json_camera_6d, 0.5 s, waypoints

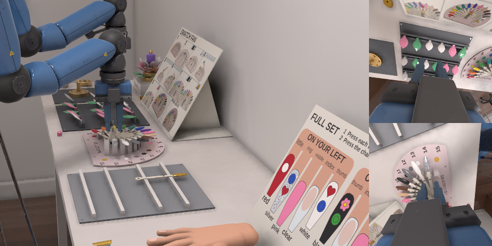R -190 8 1657, -2 95 30, -99 3 -16, 20. L -221 -164 2008, -1 95 30, 27 29 -92, 31. Base. Camera 594, 1 -95 -31
{"right": {"position": [-0.190, 0.008, 1.657], "rotation": [0.166, 0.299, -0.940, -0.986, 0.035, -0.164], "gripper": 0.020}, "left": {"position": [-0.221, -0.164, 2.008], "rotation": [0.963, -0.075, 0.259, 0.270, 0.293, -0.917], "gripper": 0.031}, "base": [0.000, 0.000, 0.000]}

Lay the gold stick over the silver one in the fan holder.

{"right": {"position": [-0.158, 0.002, 1.604], "rotation": [0.564, 0.257, -0.785, -0.826, 0.160, -0.541], "gripper": 0.020}, "left": {"position": [-0.221, -0.164, 2.008], "rotation": [0.963, -0.075, 0.259, 0.270, 0.293, -0.917], "gripper": 0.031}, "base": [0.000, 0.000, 0.000]}
